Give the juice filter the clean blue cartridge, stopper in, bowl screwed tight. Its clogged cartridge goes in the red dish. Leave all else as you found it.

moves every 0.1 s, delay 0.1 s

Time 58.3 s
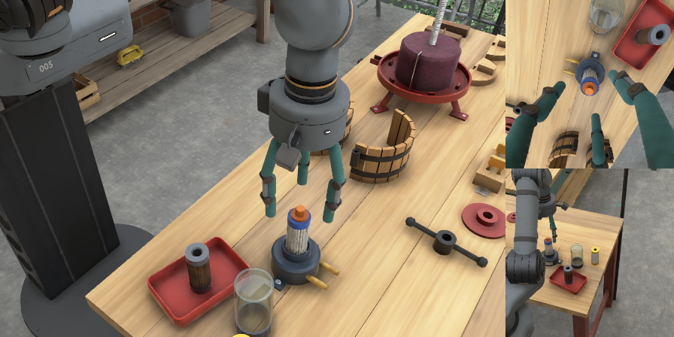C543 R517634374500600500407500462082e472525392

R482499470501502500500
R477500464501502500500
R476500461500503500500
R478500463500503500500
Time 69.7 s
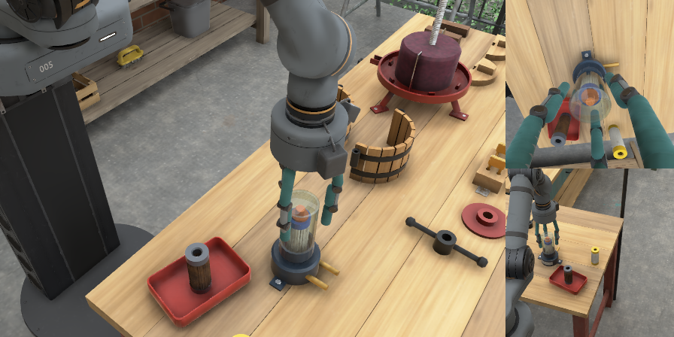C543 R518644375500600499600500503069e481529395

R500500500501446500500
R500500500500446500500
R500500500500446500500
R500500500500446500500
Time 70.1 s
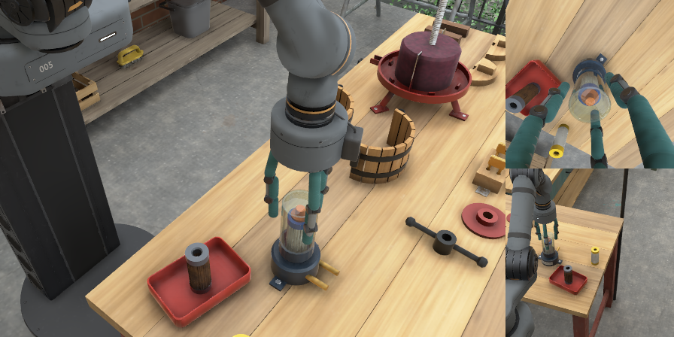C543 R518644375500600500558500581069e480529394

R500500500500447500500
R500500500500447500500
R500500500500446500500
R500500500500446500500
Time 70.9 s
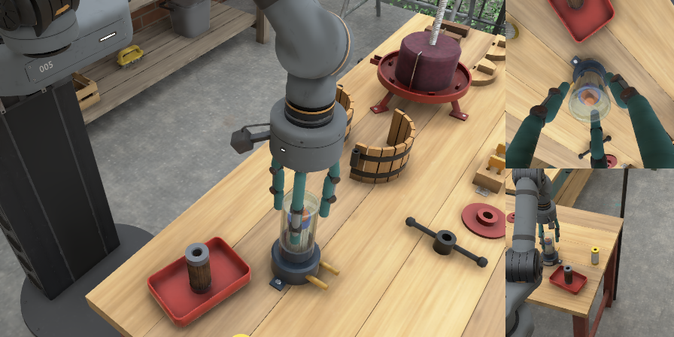C543 R518644375500600500421500561069e478531392

hold
hold
hold
R500500500500500500460
R500500500500500500460
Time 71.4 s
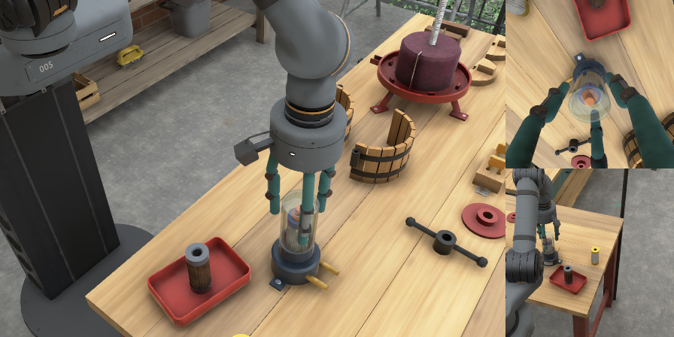C543 R518644375500600500411500546069e478531392

R500500500500500500460
R500500500500500500460
R500500500500500500460
R500500500500500500490
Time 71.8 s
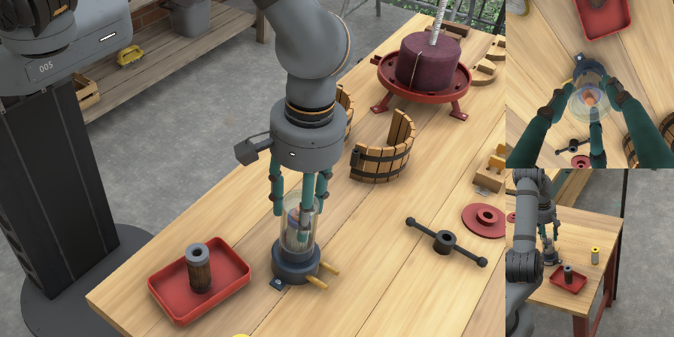C543 R518644375500600500411500546056e478531392

R500500500500500500490
R500500500500500500490
R500500500500512500500
R500500500500534500500
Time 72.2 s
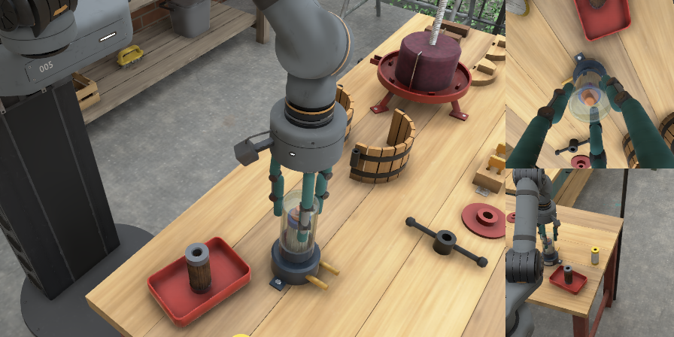C543 R518644375500600500412500548056e478531392

R500500500500549500500
R500500500500554500500
R500500500500554500500
R500500500500554500500
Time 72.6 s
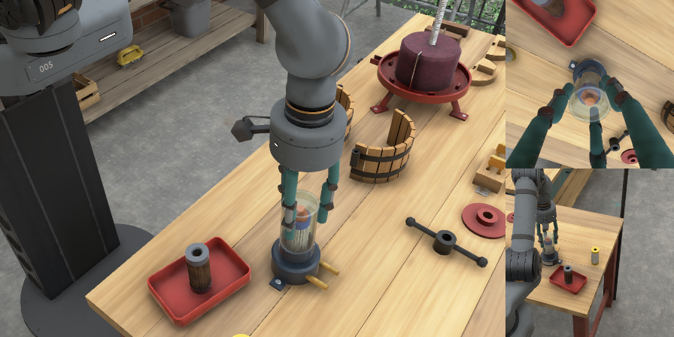C543 R518644375500600500457500590056e479530393

R500501500501554500500
R500501500501554500500
R500501500501554500500
R500501500501554500500
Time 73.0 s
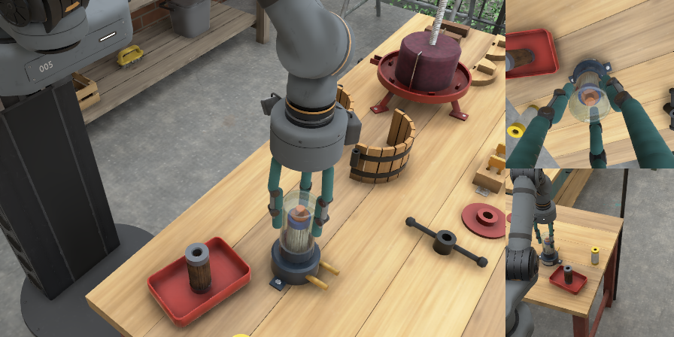C543 R518645375500600500537500593056e480530394

R500501500500554500500
R500501500500554500500e500501499
R500501500500554500500
R500501500500554499500
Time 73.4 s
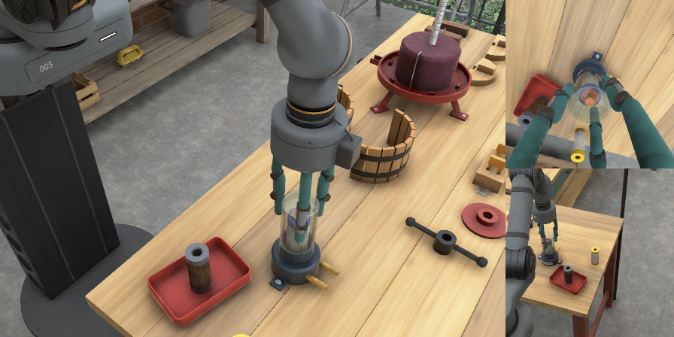C543 R518645375499600500593501536056e481529394

R500501500500554499500
R500501500500554500500
R500501500500554500500
R500501500500554499500
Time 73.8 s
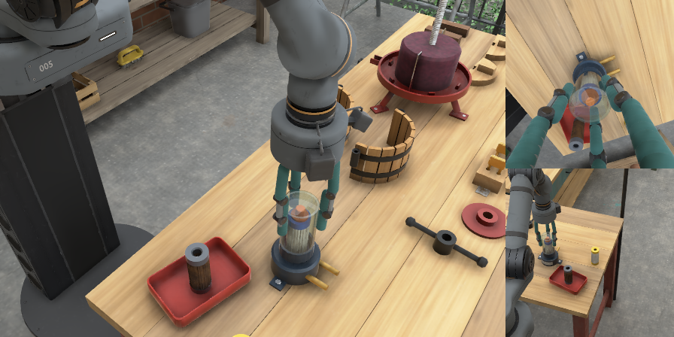C543 R518645375500600500590500456056e482529395

R500501500500554499500
R500502500500554500500
R500502500500554500500
R500502500500554499500
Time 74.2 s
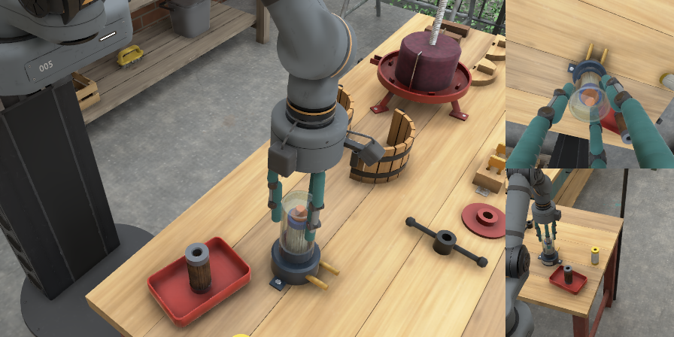C543 R518645375500600500518500402056e483529396

R500502500500541499500
R500501500500519500500
R500501500500505500500
hold
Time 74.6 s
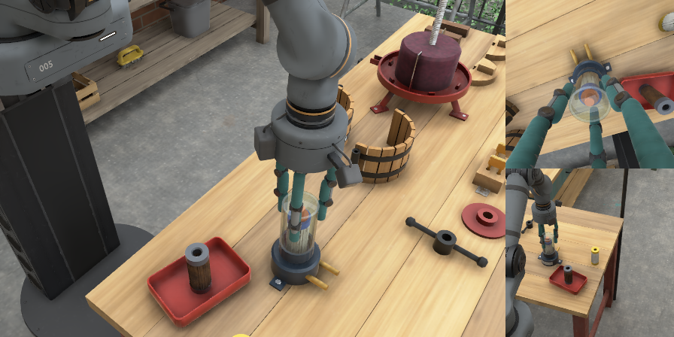C543 R518645375500600500470500404056e483529397

hold
R500501500500500500513
hold
hold
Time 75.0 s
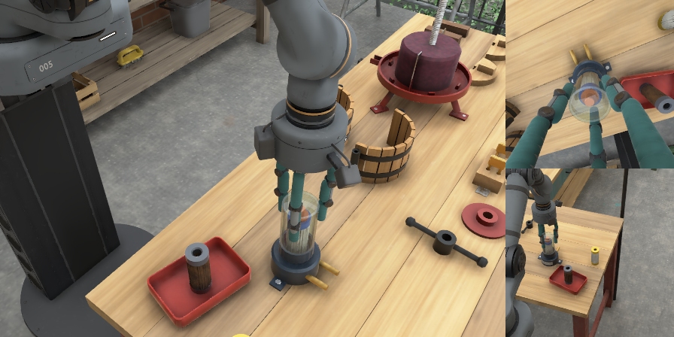C543 R518645375500600500470500405056e483529397

hold
R500500500
hold
R500500500500487500500
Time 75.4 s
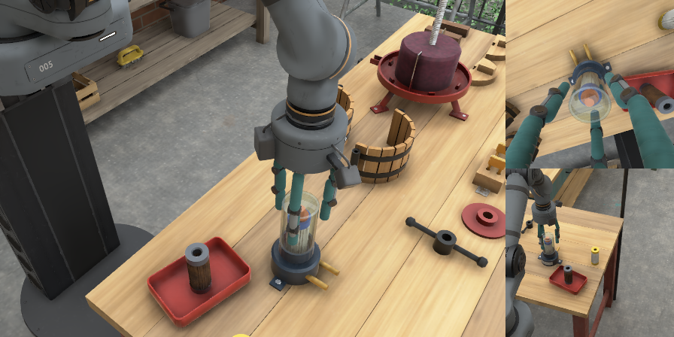C543 R518645375500600500470500405069e483529397

R500500500500465500500
R500500500500451500500
R500500500500447500500
R500500500500446500500
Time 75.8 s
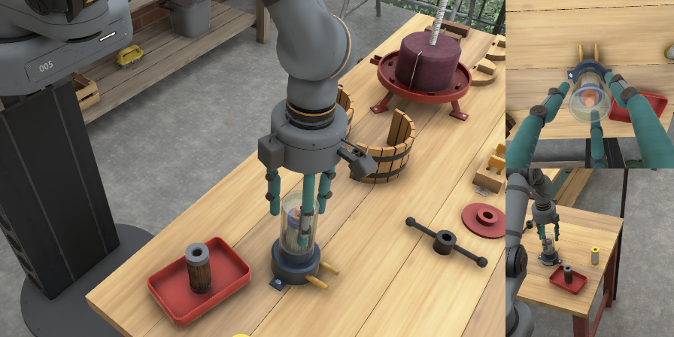C543 R518645375500600500524500403069e483529396

R500500500500446500500
R500500500501446500500
R500500500501446500500
R500500499500447500500
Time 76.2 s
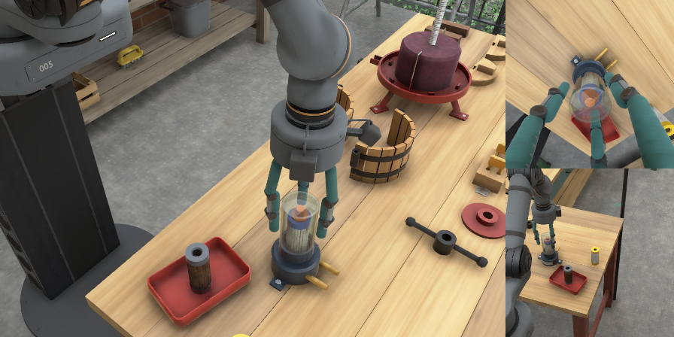C543 R518645375500600500583500444069e482529395

R500500500500447500500
R500499500500446500500
R500500500500446500500
R500500500500446500500
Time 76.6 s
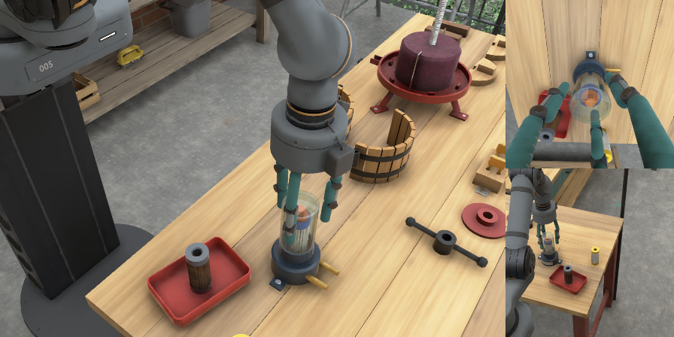C543 R518645375500600500598501522069e481529394

R500500500500446500500
R500499500500447500500
R500500500500447500500
R500500500500446500500
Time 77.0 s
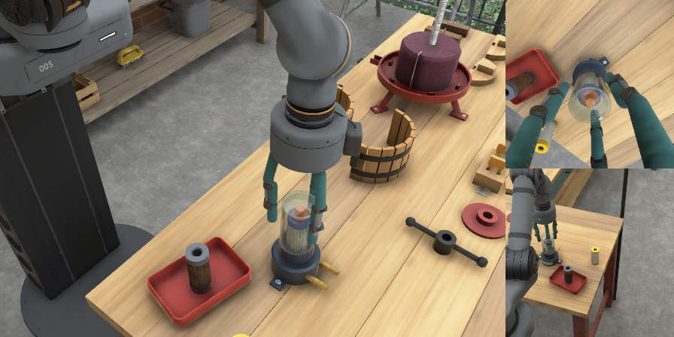C543 R518645375500600499550501586069e480530394

R500500500500446500500
R500500500500446500500
R500500500500447501500
R500500500500447501500
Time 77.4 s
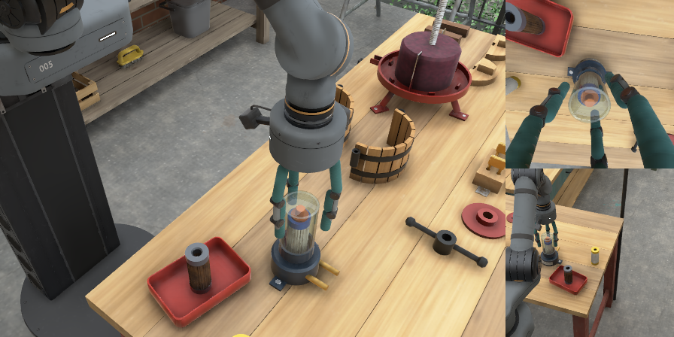C543 R518645375500600500461501592069e479530393

R501500500500446500500
R500500500500458500500
R499500500500480500500
hold
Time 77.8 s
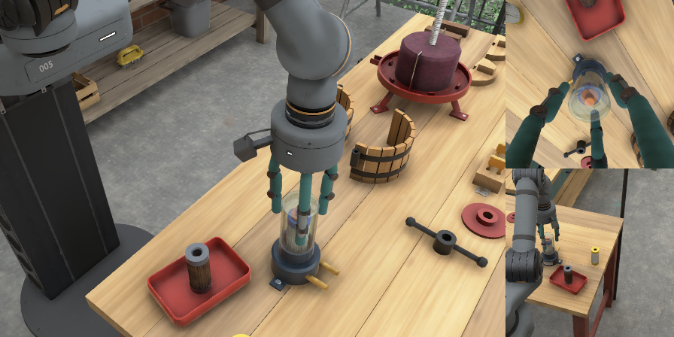C543 R518645375500600500412500547069e478531392

R500500500
hold
R500500500500501500460
R500500500500500500460
R500500500500500500460
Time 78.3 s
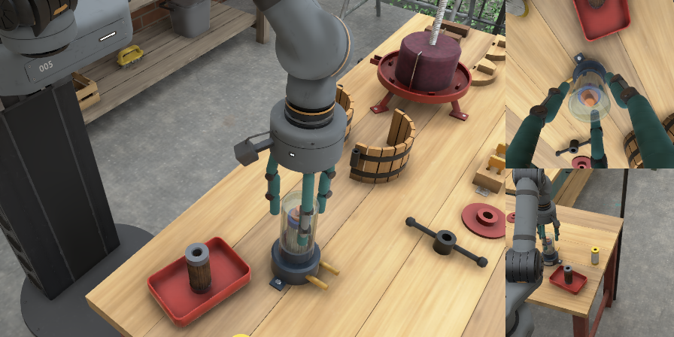C543 R518645375500600500412500547069e478531392

R500500500500500500460
R500500500500500500460
R500500500500500500490
R500500500500500500490
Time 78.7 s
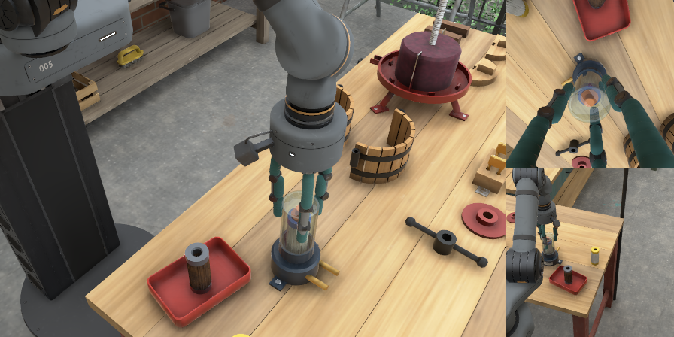C543 R518645375500600500411500546056e478531392

R500500500500500500490
R500500500500512500500
R500500500500534500500
R500500500500549500500
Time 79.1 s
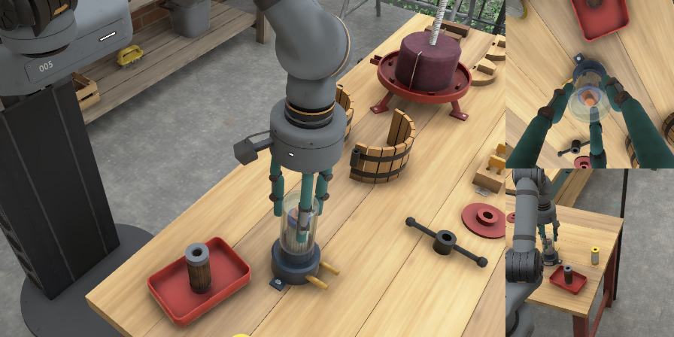C543 R518645375500600500419500559056e478531393

R500501500500553500500
R500501500501554500500
R500501500501554500500
R500501500501554500500
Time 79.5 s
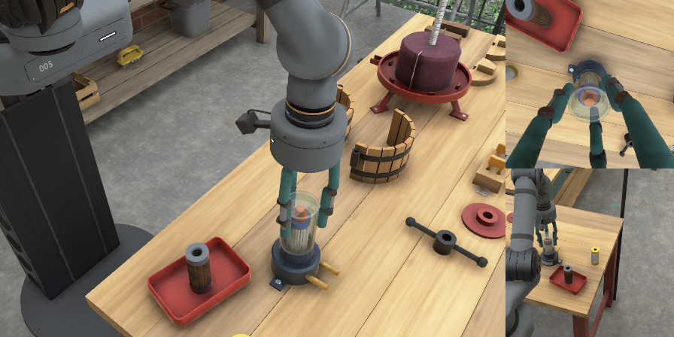C543 R518645375500600500477500597056e479530393

R500501500500554500500e499501500
R500501500500554499500
R500501500500554499500
R500501500500554499500
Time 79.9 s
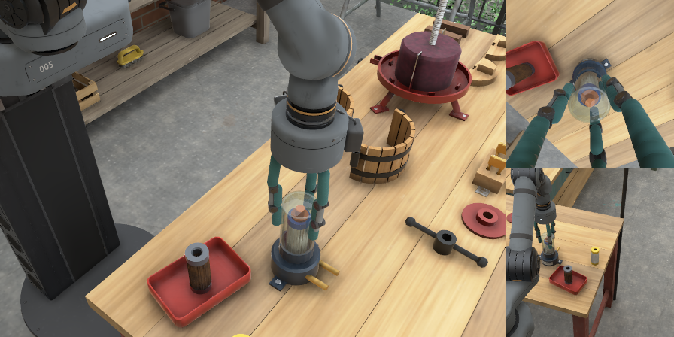C543 R518645375500600500556501583056e480530393

R500501500500553499500
R500501500500553499500
R500501500500554499500
R500501500500554499500
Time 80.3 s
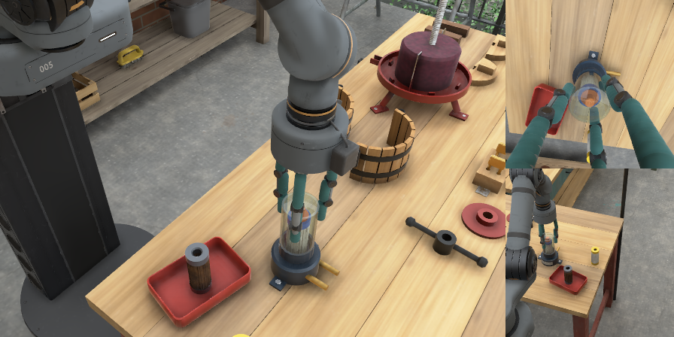C543 R518645375499600500600501506056e481530394

R500501500500554499500
R500501500500554499500
R500501500500554499500
R500502500500554499500
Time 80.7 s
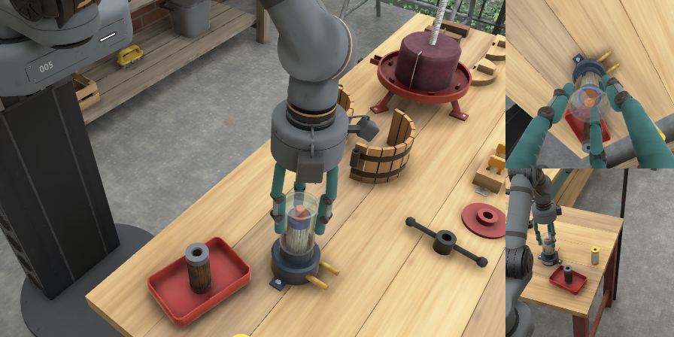C543 R518645375499600500572501431056e482529395

R500502500500554499500
R500502500500553500500
R500502500500553500500
R500502500500542500500
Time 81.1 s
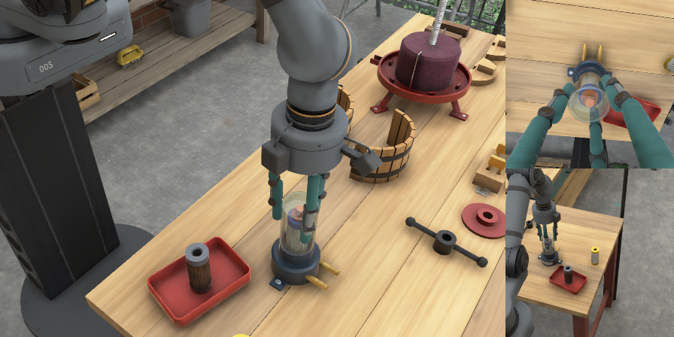C543 R518645375500600500499500400056e483529396

R500502500500520500500
hold
hold
R500502500500500500513
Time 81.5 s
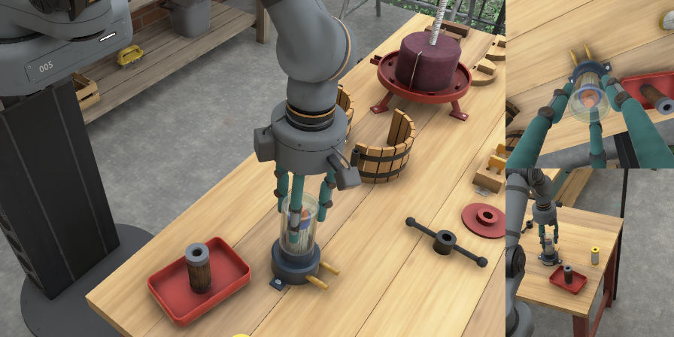C543 R518645375500600500471500404056e483529397

hold
hold
hold
R500499500500495500500
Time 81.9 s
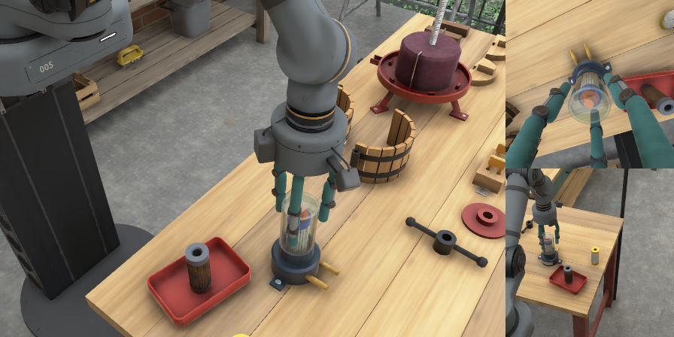C543 R518646375500600501470500404069e484529397

R501499500500476500500
R501500500499457499500
R500500500500448499500
R499500500500446500500
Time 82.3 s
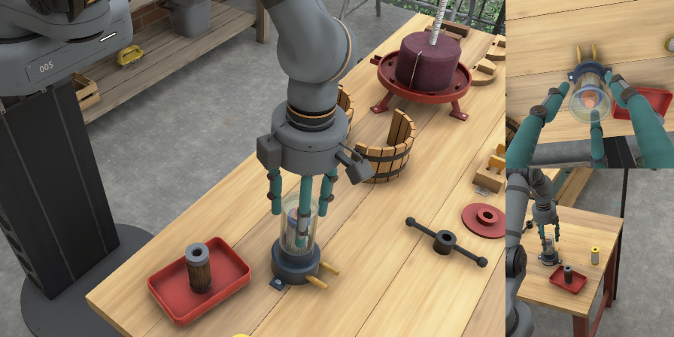C543 R518646375500600500515500401069e483529396

R500500500500446500500
R500500500500446500500
R500500500500447500500
R500500500500447500500
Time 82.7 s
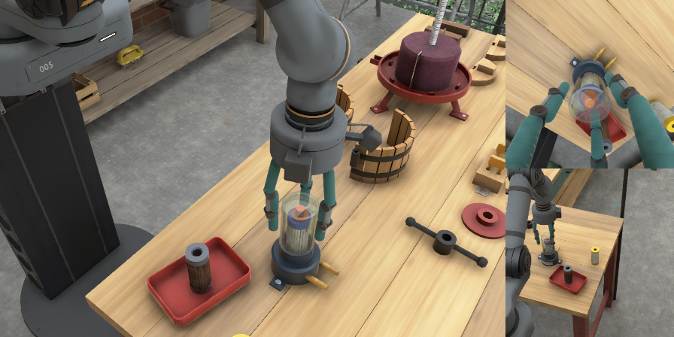C543 R518646375500600500583500444069e482529395

R500500500500446500500
R500499500500446500500
R500499500500446500500
R500500500500446500500
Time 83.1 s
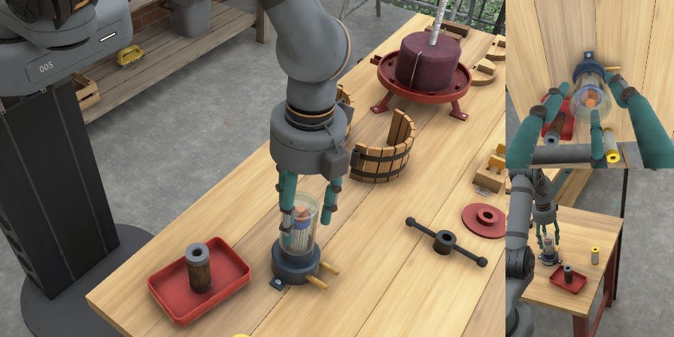C543 R518646375500600500599500513069e481530394

R500500500500446500500
R501500500500446500500
R500500500500447500500
R500500500500447500500
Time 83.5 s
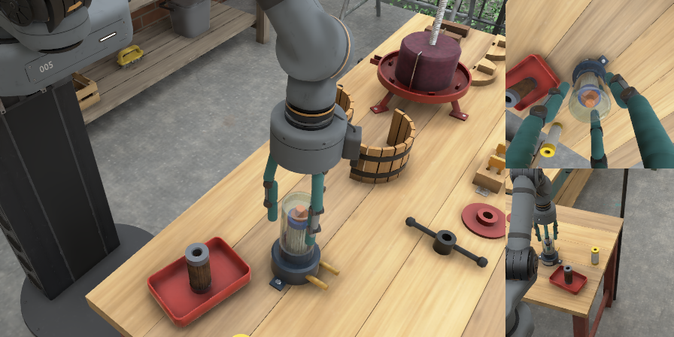C543 R518646375500600500558500582069e480530394

R500500500500446500500
R500500500500446500500
R500500500500446501500
R500500500500446501500
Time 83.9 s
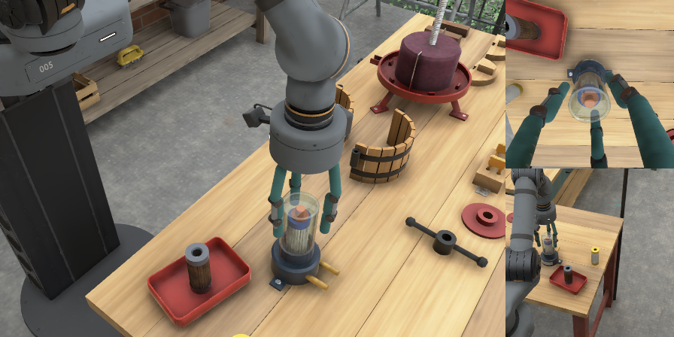C543 R518646375500600500470500595069e479531393

R500500500500446500500
R500500500500450500500
R500500500500469500500
hold
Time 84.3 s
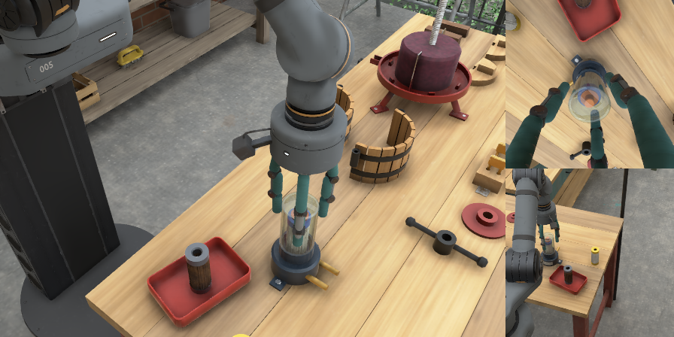C543 R518645375500600500412500548069e478531392

hold
hold
R500500500500500500460
R500500500500500500460
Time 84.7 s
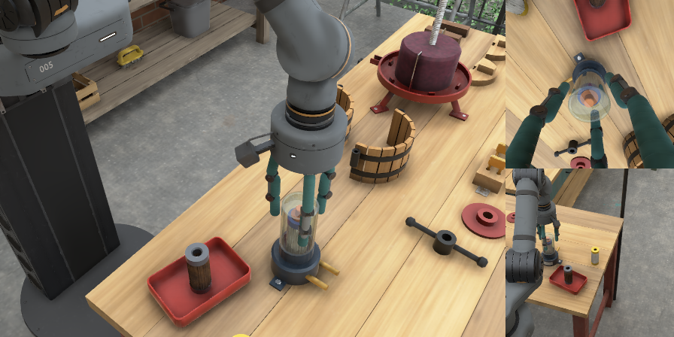C543 R518646375500600500411500545069e478532392

R500500499500500500460
R500500499500500500460
R499500500500500500490
R500500500500500500490
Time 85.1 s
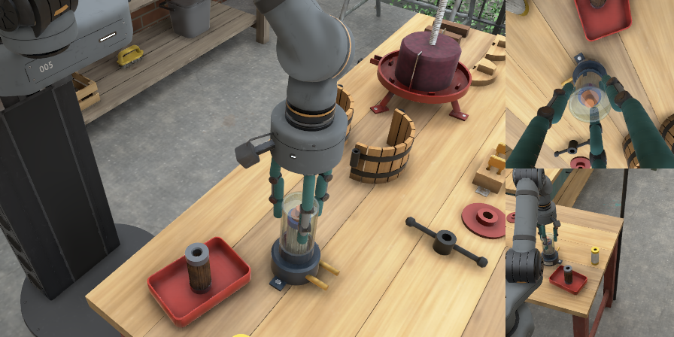C543 R518645375500600500411500545056e478532392

R500500500500504500490
R500500500500523500500
R500500500500543500500
R500500500500551500500
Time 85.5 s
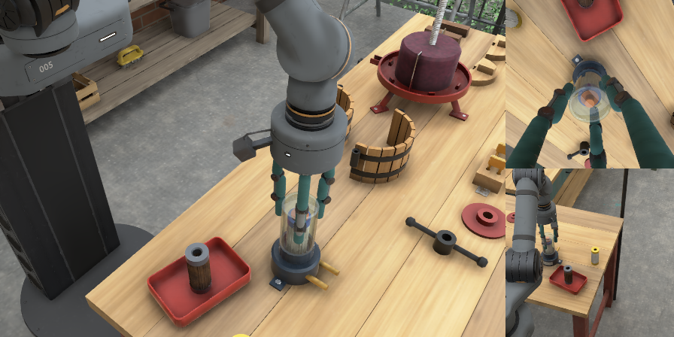C543 R518646375500600500424500565056e479531392

R500500500500552500500
R500500500500553500500
R500500500500553500500
R500500500500553500500e498501499
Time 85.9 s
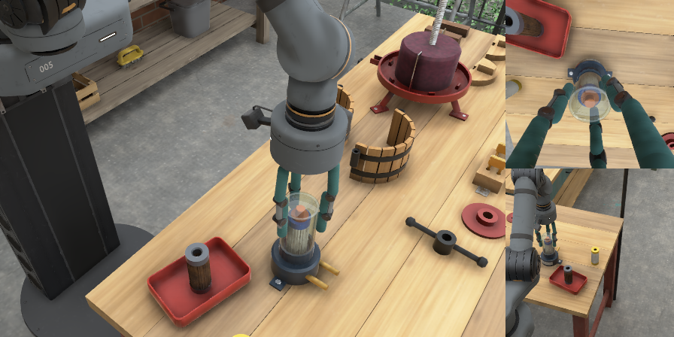C543 R518646375500600500504500600056e480531393

R500500500500553500500
R500501500500553500500
R500501500500553500500
R500501500500552500500
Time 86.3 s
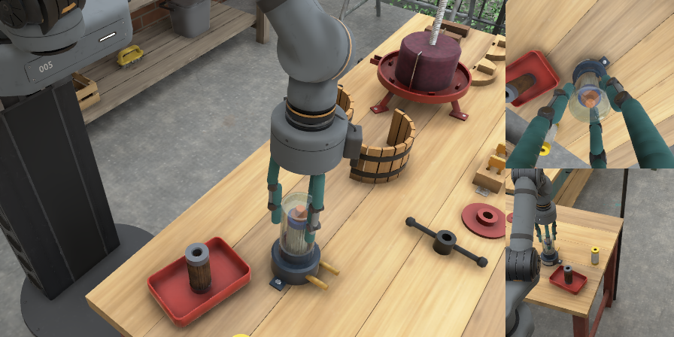C543 R518646375500600500576500566056e480531393

R500501500500552500500
R500501500500553500500
R500501500500553500500
R500501500500553500500
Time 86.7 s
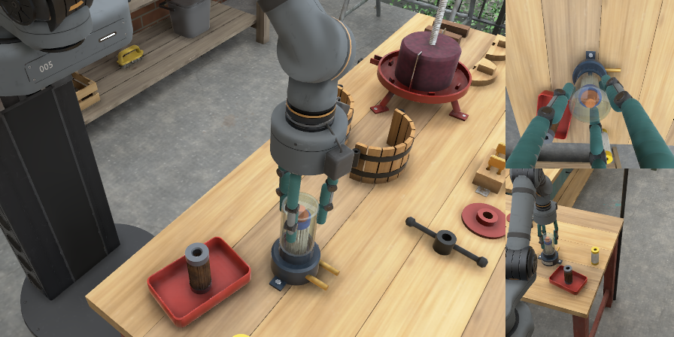C543 R518646375500600500600500491056e481530394

R500501500500553500500
R500501500500553500500
R500501500500553500500
R500501500500553500500
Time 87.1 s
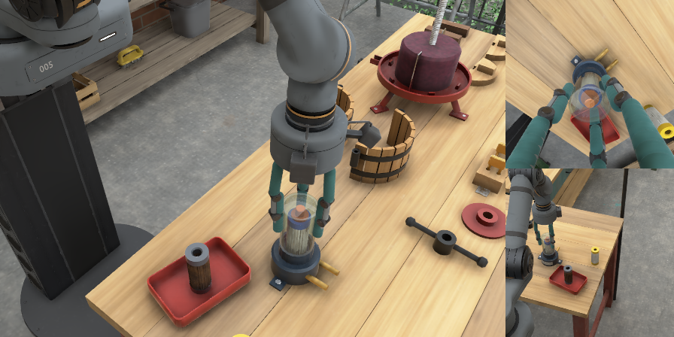C543 R518646375500600500562500422056e482530395

R500501500500553500500
R500501500500553500500
R500501500500550500500
R500501499500537500500
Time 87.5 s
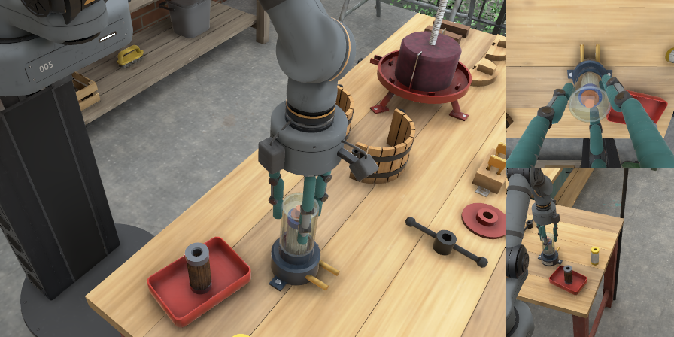C543 R518646375500600500492500400057e483529396

R500501500501523500500
R500501500500511500500
hold
hold
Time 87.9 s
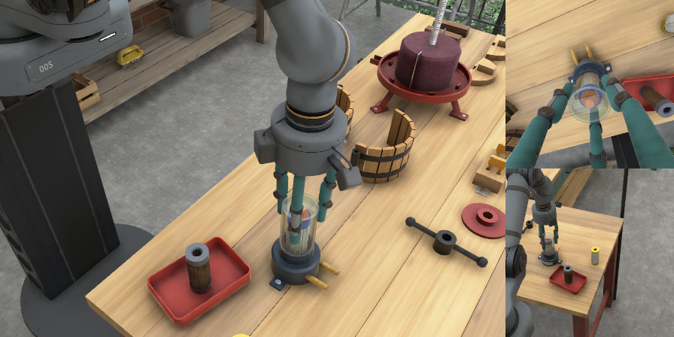C543 R518646375500600500473500404056e483529396

R500501500500503500540
R500501500500502500540
R500501500500502500540
R500501500500502500540
R500501500500502500540
R500501500500502500540
R500500500500501500540
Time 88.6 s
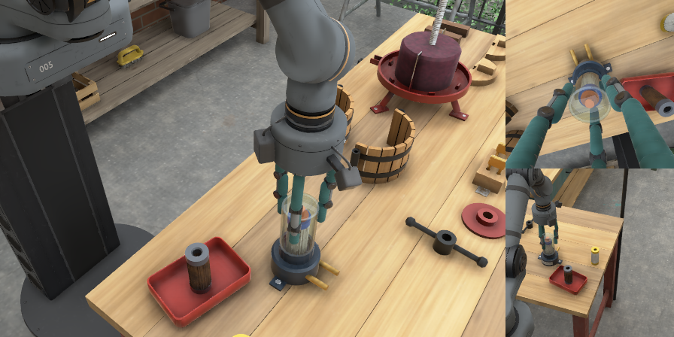C543 R518646375500600500472500404058e483529396

R500500500500501500535
hold
hold
hold
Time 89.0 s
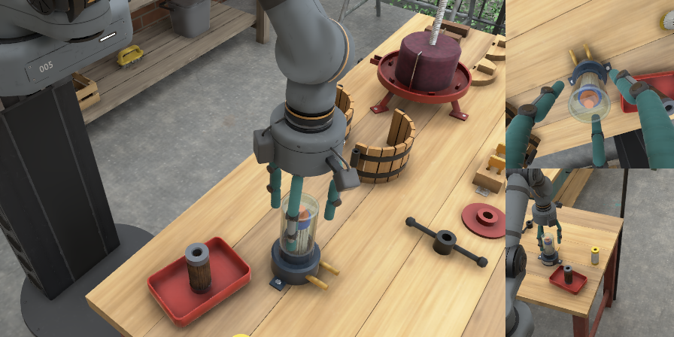C543 R518646375500600500471500404091e484529396

hold
R500498500
R500492500
R500484500
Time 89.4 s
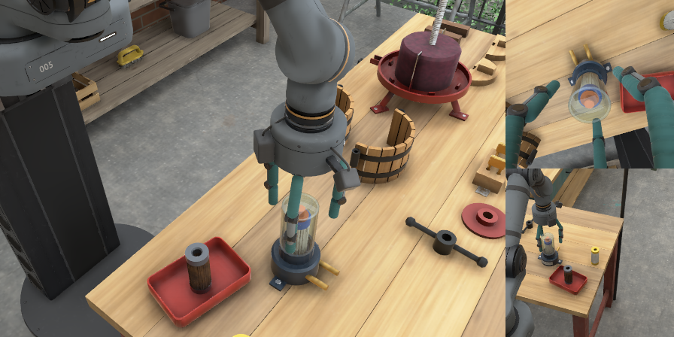C543 R518646375500600500471500404100e483528397

R500474500
R499468501
R495467503500499500500
R490470506
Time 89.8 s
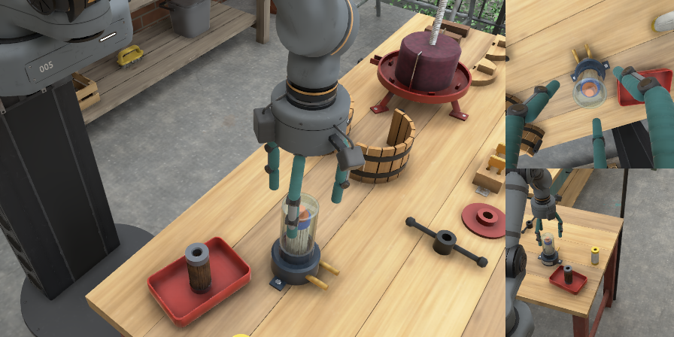C543 R518636375500600500471500404100e479523399

R485473509500498501500
R481476511501497501500
R483482510501497500500
R487488507
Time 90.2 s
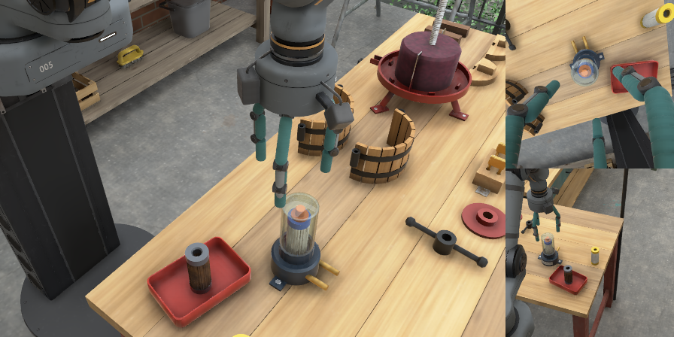C543 R512623379501600500474500403100e471514404

R493494504500499501500
hold
hold
hold
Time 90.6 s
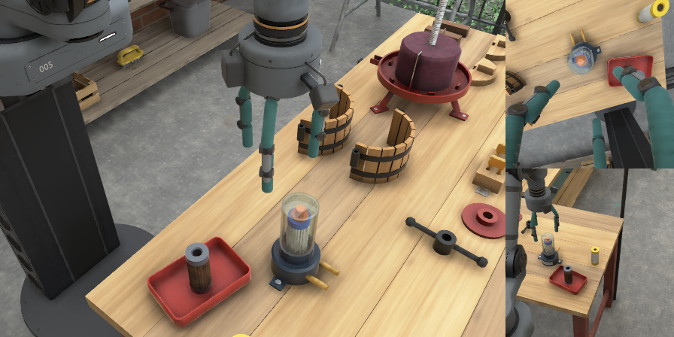C543 R508620381500600500476500403100e467511406

hold
hold
hold
hold
